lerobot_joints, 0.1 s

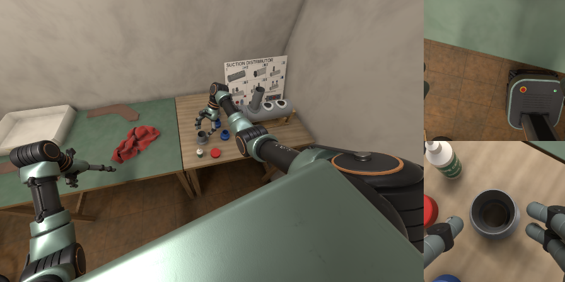R joints 43 6 49 32 -105 -21, 584 -186 82, -19 46 -86, 93 37 0, 62, tips 0 -40 145, 12 39 147, -12 39 147. L joints 20 21 96 22 -111 92, 520 351 120, 9 0 -100, 0 -100 0, 126, tips 0 75 145, 12 -74 147, -12 -74 147. Torso joints 815. Base. Head -24 56. Camera 119 -28 714, 51 -23 -83, -41 -91 0
{"right_j1.pos": 43.1, "right_j2.pos": 6.0, "right_j3.pos": 49.5, "right_j4.pos": 32.2, "right_j5.pos": -105.0, "right_j6.pos": -21.4, "right_grip.pos": 49, "right_thumb_x.pos": 0.0, "right_thumb_y.pos": -39.5, "right_thumb_z.pos": 145.1, "right_index_x.pos": 11.5, "right_index_y.pos": 39.1, "right_index_z.pos": 146.6, "right_middle_x.pos": -11.5, "right_middle_y.pos": 39.3, "right_middle_z.pos": 146.7, "left_j1.pos": 19.9, "left_j2.pos": 20.9, "left_j3.pos": 96.2, "left_j4.pos": 21.7, "left_j5.pos": -110.6, "left_j6.pos": 92.4, "left_grip.pos": 100, "left_thumb_x.pos": 0.0, "left_thumb_y.pos": 75.1, "left_thumb_z.pos": 145.4, "left_index_x.pos": 11.5, "left_index_y.pos": -74.1, "left_index_z.pos": 146.5, "left_middle_x.pos": -11.5, "left_middle_y.pos": -74.1, "left_middle_z.pos": 146.5, "t1.pos": 814.7, "forward.pos": 0.0, "left.pos": 0.0, "turn_left.pos": 0.0, "pan.pos": -24.1, "tilt.pos": 56.2}

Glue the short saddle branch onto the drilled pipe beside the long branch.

{"right_j1.pos": 42.3, "right_j2.pos": 5.2, "right_j3.pos": 48.5, "right_j4.pos": 31.6, "right_j5.pos": -103.2, "right_j6.pos": -21.9, "right_grip.pos": 49, "right_thumb_x.pos": 0.0, "right_thumb_y.pos": -40.1, "right_thumb_z.pos": 145.1, "right_index_x.pos": 11.5, "right_index_y.pos": 39.4, "right_index_z.pos": 146.6, "right_middle_x.pos": -11.5, "right_middle_y.pos": 38.5, "right_middle_z.pos": 146.7, "left_j1.pos": 19.9, "left_j2.pos": 20.9, "left_j3.pos": 96.3, "left_j4.pos": 21.7, "left_j5.pos": -110.6, "left_j6.pos": 92.4, "left_grip.pos": 100, "left_thumb_x.pos": 0.0, "left_thumb_y.pos": 75.2, "left_thumb_z.pos": 145.4, "left_index_x.pos": 11.5, "left_index_y.pos": -74.1, "left_index_z.pos": 146.5, "left_middle_x.pos": -11.5, "left_middle_y.pos": -74.1, "left_middle_z.pos": 146.5, "t1.pos": 814.7, "forward.pos": 0.1, "left.pos": 0.0, "turn_left.pos": 0.0, "pan.pos": -24.1, "tilt.pos": 56.2}
